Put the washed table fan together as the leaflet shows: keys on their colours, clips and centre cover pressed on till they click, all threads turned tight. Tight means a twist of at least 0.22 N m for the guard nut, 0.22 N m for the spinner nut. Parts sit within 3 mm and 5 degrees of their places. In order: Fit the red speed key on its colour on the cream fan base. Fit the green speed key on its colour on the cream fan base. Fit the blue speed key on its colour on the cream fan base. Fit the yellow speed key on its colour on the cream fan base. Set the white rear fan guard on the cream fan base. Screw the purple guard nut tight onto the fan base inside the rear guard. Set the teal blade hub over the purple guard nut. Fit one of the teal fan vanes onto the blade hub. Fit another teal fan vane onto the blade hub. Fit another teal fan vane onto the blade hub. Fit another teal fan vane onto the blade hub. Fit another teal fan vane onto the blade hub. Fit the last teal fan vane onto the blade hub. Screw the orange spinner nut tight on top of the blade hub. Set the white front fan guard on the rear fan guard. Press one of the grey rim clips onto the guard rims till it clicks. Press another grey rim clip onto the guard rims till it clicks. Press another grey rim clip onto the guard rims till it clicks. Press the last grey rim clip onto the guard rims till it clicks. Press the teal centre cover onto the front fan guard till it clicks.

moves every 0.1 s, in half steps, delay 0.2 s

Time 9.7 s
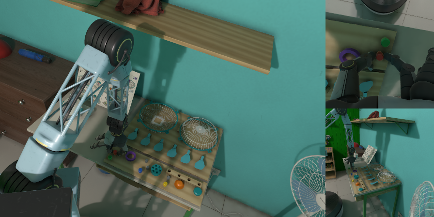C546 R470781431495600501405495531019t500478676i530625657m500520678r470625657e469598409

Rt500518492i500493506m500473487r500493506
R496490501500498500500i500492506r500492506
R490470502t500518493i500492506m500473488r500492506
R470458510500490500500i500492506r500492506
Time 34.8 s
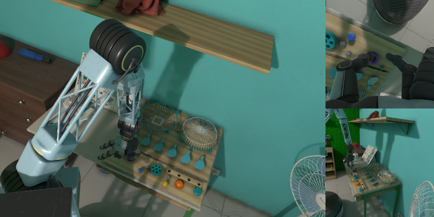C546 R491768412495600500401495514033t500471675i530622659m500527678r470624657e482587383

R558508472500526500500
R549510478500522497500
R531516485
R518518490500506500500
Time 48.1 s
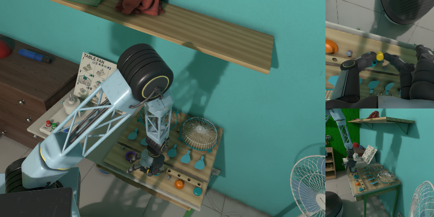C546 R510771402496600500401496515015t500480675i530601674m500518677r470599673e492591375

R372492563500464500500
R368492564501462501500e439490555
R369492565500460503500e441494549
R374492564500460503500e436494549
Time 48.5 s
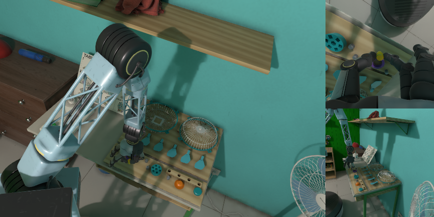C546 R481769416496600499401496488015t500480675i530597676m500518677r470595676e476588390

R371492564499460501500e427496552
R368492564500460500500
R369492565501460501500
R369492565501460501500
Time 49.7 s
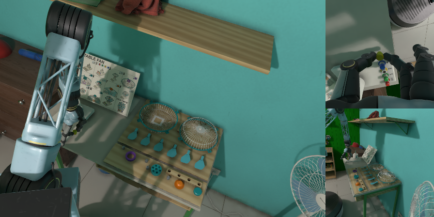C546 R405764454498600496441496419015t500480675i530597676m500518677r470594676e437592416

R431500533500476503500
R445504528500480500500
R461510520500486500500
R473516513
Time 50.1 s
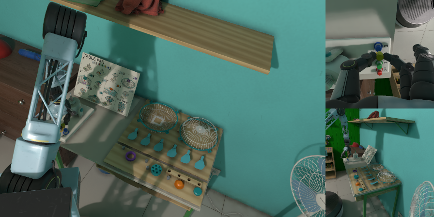C546 R392764461498600495455495411015t500480675i530597676m500518677r470594676e432596422

R490514504501498501500
hold
R500500500
hold
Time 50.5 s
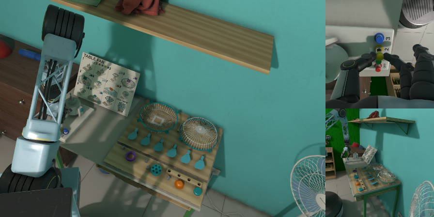C546 R387767463499600495459495409015t500480675i530597676m500518677r470594676e430599424

hold
hold
R499516499
R500532500
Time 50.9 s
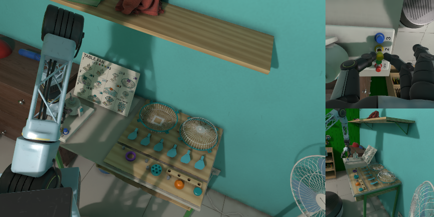C546 R387767463498600495459495409015t500480675i530597676m500518677r470594676e430599424

R500536500
R500528500
R501514499501502499500
hold
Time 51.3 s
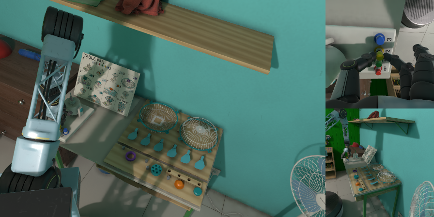C546 R387772463499600495459495409015t500480675i530597676m500518677r470594676e428602428

R499504499500500500500
hold
hold
R499510499
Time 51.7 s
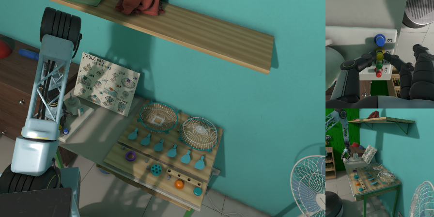C546 R387773463499600496459496409015t500480675i530597676m500518677r470594676e428602428

R499518499
R499520499
R499520499
hold
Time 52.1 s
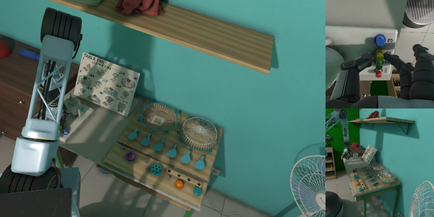C546 R387774463499600496459496409015t500480675i530597676m500518677r470594676e427603429

hold
R499510499t500513495i500499500m500479491
R499508499t500504499m500492498
R499506499t500499500i500501500m500500501
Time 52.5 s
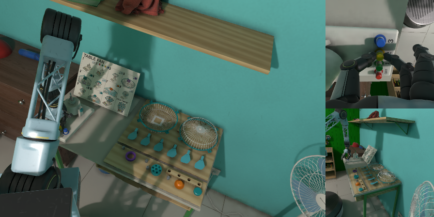C546 R387775463499600496459496409016t500479675i530596676m500519677r470594676e427604429

R499504499i500501500m500501500
R500500500
R501492499t500499500
R501472499t500498500m500502500
R507452501t500496500m500504500
R531444508500504500500t500496500
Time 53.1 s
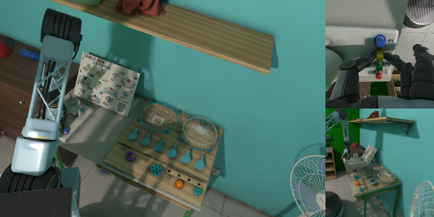C546 R387774463499600496459496409020t500477676i530597676m500520678r470594676e428602428

R558452515500510500500t500497500i500511494r500513494
R572470517500514500500i500516490m500502500r500517491
R570482517500514500500i500516490r500517490
R560492513500514500500i500515490r500516489
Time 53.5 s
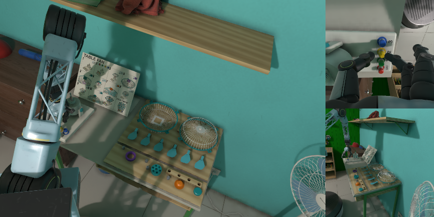C546 R394764465499600496455496411027t500473676i530602673m500524678r470601673e436596421

R547494512500512500500i500513490r500514490
R527498507t500499500r500510492
Ri500506495r500505495
R501500501
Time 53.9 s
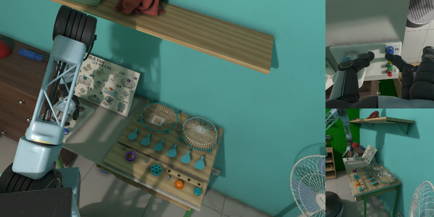C546 R405762467498600496447496415029t500473676i530620661m500525678r470621660e443596419

Rr500502498
hold
hold
Rm500501500
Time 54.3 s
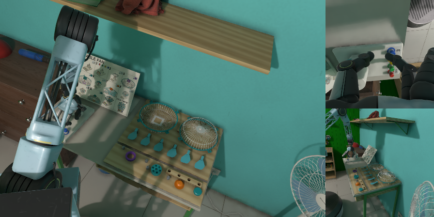C546 R406762468498600496447496415030t500472676i530625657m500525678r470625657e443596419

Rt500486504i500499501m500514503r500499501
Rt500454503i500497501m500542502r500497502
Rt500430493i500496502m500569494r500495503
Rt500423478i500499500m500569486r500495503
Rt500445476i500498500m500553480r500497501
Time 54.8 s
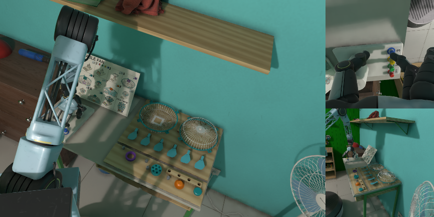C546 R406762468498600496447496415103t500437680i530621659m500563681r470621659e443596419

Rt500469482i500498501m500530484
hold
hold
R503500500500502500500t500501500i500499500m500501499r500499500
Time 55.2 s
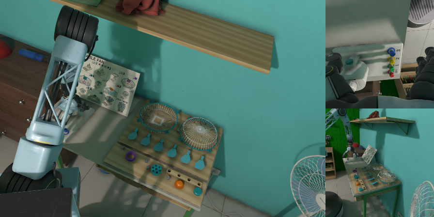C546 R406762468498600496447496415152t500385660i530619660m500616662r470618660e442596419

R523498505500510500500t500513510i500495502m500496502r500496502
R550496512500518500500t500510509i500492505m500492505r500492505
R577492519500524500500t500508508i500490507m500489507r500491507
R595490523501528499500t500507506i500489508m500488508r500489508
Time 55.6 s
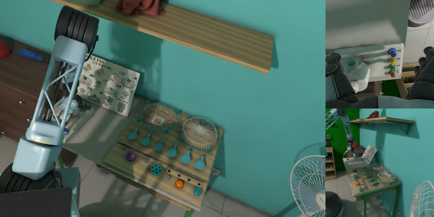C546 R410762469498600496442496419152t500391664i530614662m500614663r470614663e445596418

R615488528501532499500t500509507i500491507m500490507r500490508
R628488532501536499500t500509505i500490506m500490507r500489507
R639490535500540500500t500509505i500490506m500490506
R640490533501542499500i500493504m500495503r500492504
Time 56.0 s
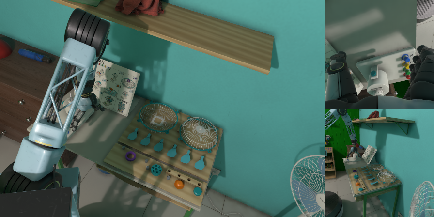C546 R432760474498600498426497433152t500398671i530603671m500602671r470602672e455595414

R639492535501542499500i500496503m500496503r500494503
R639492535500544497500i500496502m500497502
R641496536500544497500i500499500m500499500r500499500
R641496536501544499500t500508503i500496501m500497501r500497501
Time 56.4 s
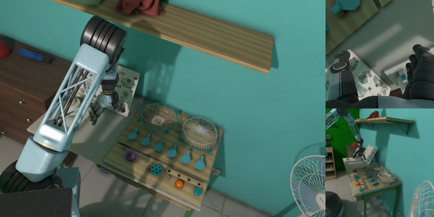C546 R464758482498600498408497462152t500404674i530595675m500595676r470593676e468599411

R640500533501546499500t500499499i500502499m500501500r500502499
R640502533503546497500t500506503i500497502m500495503r500497502
R635504533501544496500t500497499i500499501m500499501r500500501
R628506532500542497500
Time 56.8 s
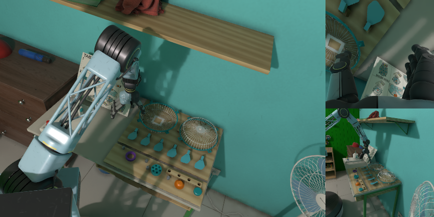C546 R493758489498600499400498493152t500407676i530594676m500592677r470593677e478605410

R616506529500540497500
R608508527500538497500
R594506524500534497500
R580508522501532499500
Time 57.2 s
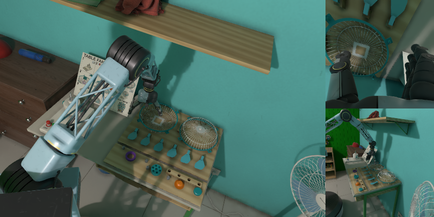C546 R513759494499600499402499518152t500406675i530593676m500592677r470593677e485614413

R567510517503528497500
R554512513500522497500
R535516509500514497500
R521520507
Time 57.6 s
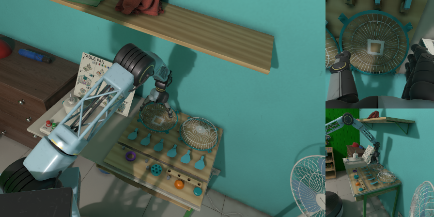C546 R528761498499600499407500537152t500405675i530593676m500592677r470593677e489622416

R510514501
hold
hold
hold
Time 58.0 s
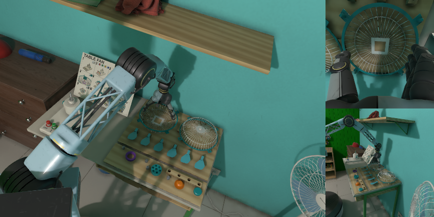C546 R531764499500600499408500540152t500405675i530593676m500592677r470593677e490625417

hold
R497516503
R497534506501500501500
R499546504
R500542500
R499532499
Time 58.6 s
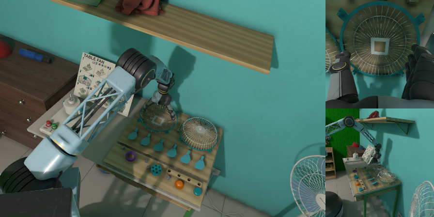C546 R531768500500600500408500540152t500405675i530593676m500592677r470593677e491628418

R497522500t500498499i500502500m500502499r500501499
R500512500t500495497i500505498m500505497r500505497
Rt500491495i500508496m500509495r500508495
Rt500489493i500510493m500511493r500511493
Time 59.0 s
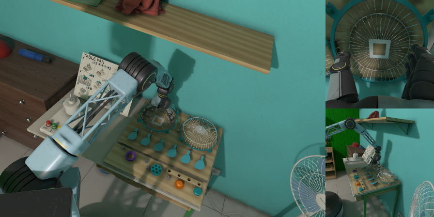C546 R531774500499600500408500540152t500404674i530595676m500594676r470594676e492631420

Rt500488492i500511492m500511492r500512492
Rt500488491i500512491m500512491r500512491
Rt500487489i500513491m500512491r500514490
Rt500487489i500513491m500510494r500514490
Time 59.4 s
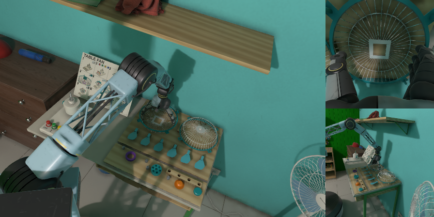C546 R531774500500600500408500540152t500394667i530605669m500607668r470605669e492631419

Rt500485488i500514491r500515490
Rt500483486i500515489r500516489
Rt500481485i500516488r500517488
Rt500479484i500517487r500518487
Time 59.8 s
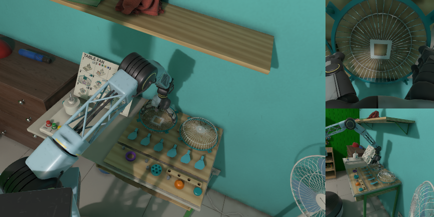C546 R531774500500600500408500540152t500393664i530608666m500617662r470608666e492631420

Rt500477483i500518487r500519486
Rt500475481i500519486r500520485
Rt500473479i500521485r500522483
Rt500472477i500522484r500523482
Rt500470475i500523483r500524481
Rt500468472i500525480r500526479
R499490499i500526479r500527478
R497472497t500467471i500527477r500529475
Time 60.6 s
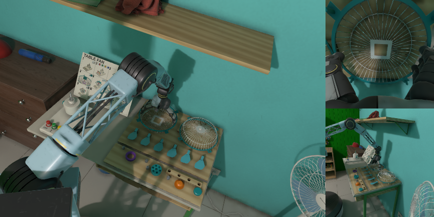C546 R531774500500600500408500540152t500393664i530608667m500617662r470608666e492631420

R490448493i500527476r500527474
R481428488t500463469r500529470
R470410479t500462467i500528471r500524475
R459398468t500461465i500524475r500529468
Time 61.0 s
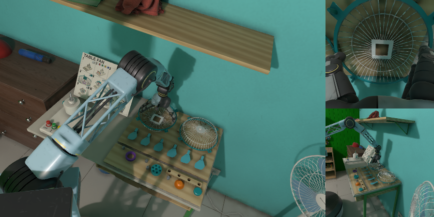C546 R529765498500600500408500540152t500397666i530611669m500617662r470610669e490624417

R447388463t500460463i500529467r500522476
R436386460t500459463i500522476r500524472
R419396466t500459462i500524471r500516479
R399412475t500459462i500516479r500519475
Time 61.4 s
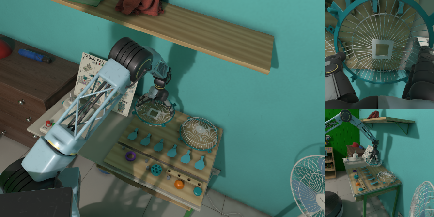C546 R519744492500600501408500540152t500397665i530611669m500617662r470611669e482605407

R381428488t500459462i500520474r500513481
R370444496i500520474r500520474
R366458503i500522473r500522473
R364468508t500463465i500522473r500523473
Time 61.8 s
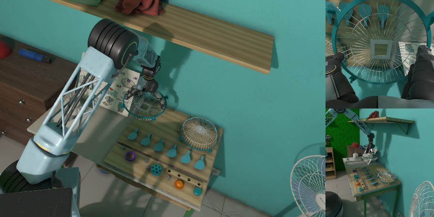C546 R500730488500600501408500540152t500392662i530606672m500617662r470606672e467590400

R364476510i500522473r500523473
R363484512t500463466i500522473r500523473
R360488515500500503500i500522473r500523473
R360492518i500523473r500523473
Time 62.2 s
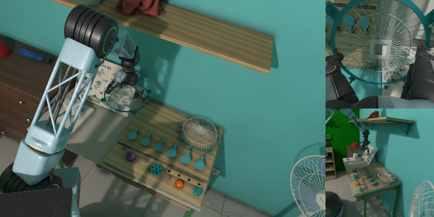C546 R469724490500600500408500540152t500392662i530606672m500617662r470606672e454584400

R360492518t500465467i500523472r500524472
R363492517499500501500i500523472r500524472
R366492517i500523472r500524472
R373492516t500465468i500523472r500524472
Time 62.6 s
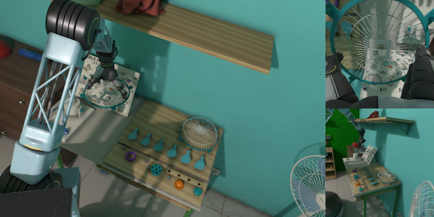C546 R445723493500600500408499540152t500391662i530605672m500617662r470605672e442582402

R383494514i500523472r500523472
R393494513i500523472r500523472
R404496513t500466468i500523472r500524472
R417496511501500501500i500523472r500524472
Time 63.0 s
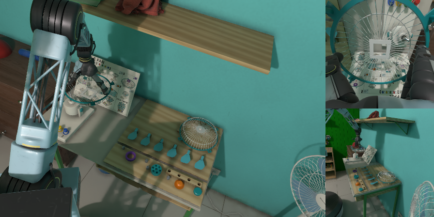C546 R419722496500600500409500540152t500392662i530605672m500617662r470605672e432582406

R429500509i500523472r500523472
R441504506t500466469i500523472r500523472
R456510505i500523472r500523472
R472514503i500523472r500523472
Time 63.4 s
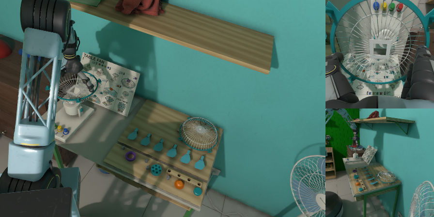C546 R402722498499600500409499540152t500392662i530605672m500617662r470605672e425583408

R484512502t500466470i500523472r500523472
Ri500523472r500523472
R500500500t500467470i500523472r500523472
Ri500523472r500523472
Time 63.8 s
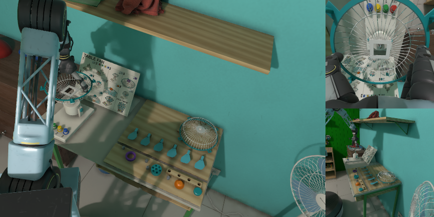C546 R398724499499600500408499540152t500392663i530605672m500617662r470605672e423585410

Ri500523472r500523472
Ri500523473r500523473
Rt500467470i500523472r500523472
Ri500523473r500523473
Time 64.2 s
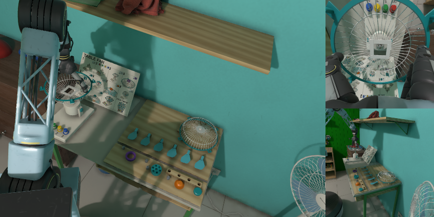C546 R398724499499600500408499540152t500392663i530606672m500617662r470605672e423585410

Rt500467471i500523473r500523473
Ri500523472r500523472
Rt500467472i500523473r500523473
Ri500523472r500523472
Ri500523472r500523472
Ri500523473r500523473
Rt500467469i500523472r500523472
Rt500466469i500523473r500523473
Ri500522473r500522473
Rt500466469i500522473r500522473
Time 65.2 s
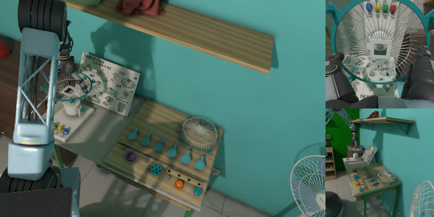C546 R398724499499600500408499540152t500393664i530606672m500617662r470606672e424585410

Rt500465468i500522473r500522473
Ri500522473r500522473
Ri500522473r500522473
Ri500522473r500522473
Rt500465467i500522473r500522473
Ri500522473r500522473
Rt500464467i500522473r500522473
R500502500i500522473r500522473
R500518500i500522473r500522473
R500538500t500465468i500523473r500523473
R500558500i500523473r500523473
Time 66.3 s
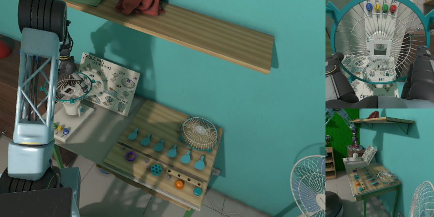C546 R398726499499600500409499540152t500392663i530606672m500617662r470606672e423585411

R499568501i500523472r500523472
R499564499i500523472r500523472
R499552499500500500500t500465468i500523472r500523472
R500536500i500523473r500523473
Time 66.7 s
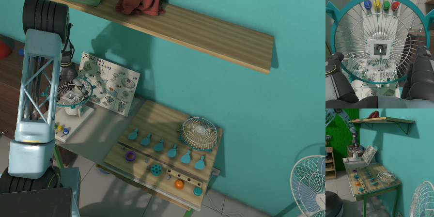C546 R398738499499600500409499540152t500392663i530606672m500617662r470606672e423591417

R500526500t500465469i500523473r500523473
R501514501i500523473r500523473
Ri500523473r500523473
Ri500523473r500523473
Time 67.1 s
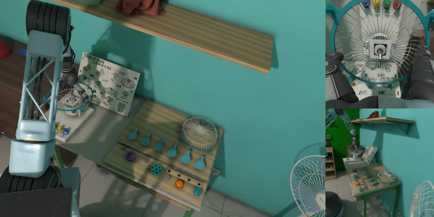C546 R397744499499600500409499540152t500393664i530606672m500617662r470605672e422594420

Ri500523472r500523472
Ri500523472r500523472
Rt500465467i500523472r500523472
Ri500523473r500523473
R500500497i500523473r500523473
R500500497499502499500i500523473r500523473
R500502500t500465468i500523473r500523473
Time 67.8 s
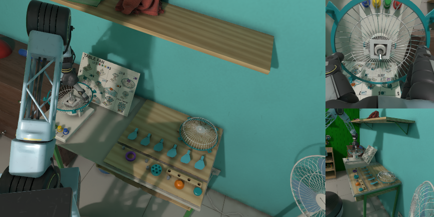C546 R398744499499600500409499541152t500392663i530606672m500617662r470606672e423594420

R499502501500500500500i500523473r500523473
R500504500i500523473r500523473
R501504499t500465469i500523473r500523473
R500506500i500523473r500523473
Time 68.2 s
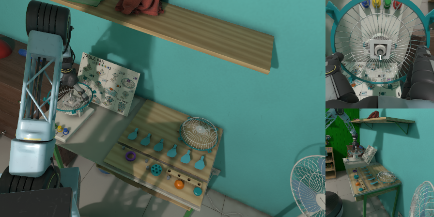C546 R398745499499600500409500541152t500392663i530606672m500617662r470606672e422594421

R500506500t500466469i500523472r500523472
Ri500523473r500523473
Ri500523473r500523473
Rt500466469i500523473r500523473
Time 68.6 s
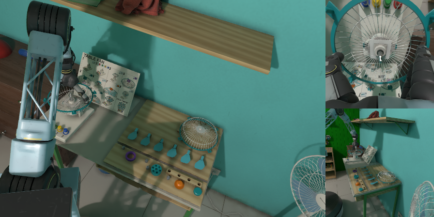C546 R398746499499600500409500541152t500393663i530606672m500617662r470606672e422595421

Ri500523473r500523473
Ri500523473r500523473
Rt500466470i500523473r500523473
Ri500523473r500523473
Ri500523472r500523472
Rt500483489i500490503m500498501r500490503
Rt500492497i500486505m500494502r500486505
Rt500498501i500487505m500491505r500487505
Rt500506506i500490505m500490507r500492504
Rt500512509i500496502m500489508
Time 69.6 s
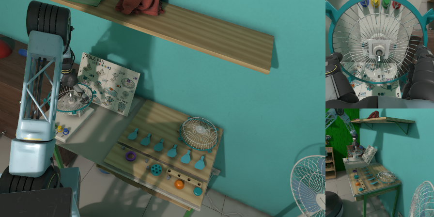C546 R397746499499600500409499541152t500386661i530595676m500611664r470594676e422595421

Rt500513509m500488508r500498501
Rt500513508m500488507
Rt500511507m500489507
Rt500503501i500497501m500499500r500497501
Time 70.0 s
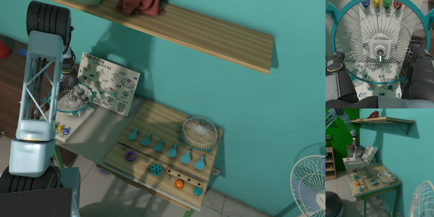C546 R398746499499600500409500541152t500397669i530591678m500600672r470591678e422595421

Rt500519507i500487504m500491503r500488504
Rt500500501i500501500m500499501r500501500
Rt500499501i500504499
R500488500t500498500i500504498m500498501r500503498
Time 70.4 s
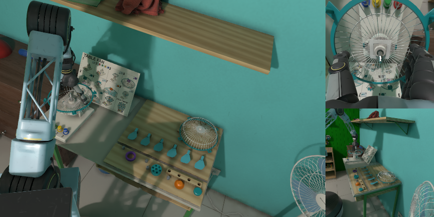C546 R398746499499600500409500541152t500410676i530584680m500590677r470584681e422595421

R500466500t500506501i500496499m500493501r500496499
R503438497500498500500t500510501i500491500m500490501r500491500
R511418491500492500500t500511500i500490499m500490500r500490499
R534420474500486500500t500510499i500490499m500490500r500490499
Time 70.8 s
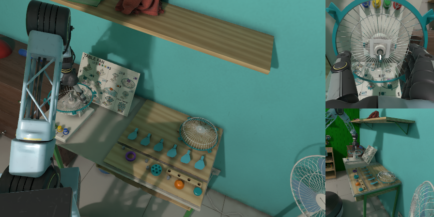C546 R398742499499600500409500541152t500410677i530585679m500587678r470585679e423592418

R570444448500482500500t500508499i500490499m500490499r500490499
R601472425500478500500t500507499i500490500m500489500r500490500
R615492414499472501500t500507500i500489500m500489500r500490500
R615504411499470501500t500507500i500489500m500489500r500489500
